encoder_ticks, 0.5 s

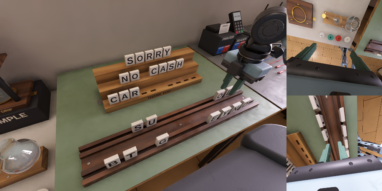R joints 125 88 -85 119 96 -99 -58, 381 -448 972, 1 1 -100, -100 1 -1, 24. L joints 13 119 35 111 122 -95 35, 402 381 1117, 0 0 -100, 0 -100 0, 110. Torso joints 387. Base. Head -24 46. Camera 195 -33 1290, 63 -28 -72, -41 -91 0
3474,3051,1076,3408,3142,918,1392,24,2198,3402,2450,3306,3441,965,2445,110,387,0,0,2048,1774,2572

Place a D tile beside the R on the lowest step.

3468,3188,1040,3389,3104,945,1232,24,2198,3403,2450,3305,3441,964,2445,110,386,0,0,2048,1774,2572
